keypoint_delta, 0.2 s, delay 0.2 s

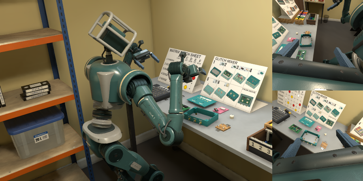R 248 482 1346, 49 48 73, 87 -37 -33, 110. L 44 502 1710, 53 40 -75, -84 14 -52, 110. Base. Camera 828, -3 37 93, 100 9 0

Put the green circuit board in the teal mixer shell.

R500500500 B525437496
